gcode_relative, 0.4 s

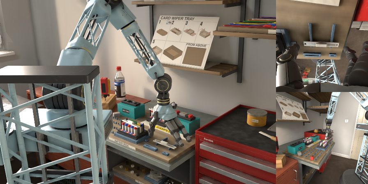R 504 -286 931, -1 0 -100, -57 -82 1, 148, tips 0 -87 176, 30 124 157, 0 84 178, -30 125 157. Base. Camera -934 -416 1633, 94 16 -31, 16 -99 -4

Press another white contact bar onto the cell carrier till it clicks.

G91 G1 X0.5 Y0.2 Z-2.6 A0.1 B-0.2 C0.2 S146.9
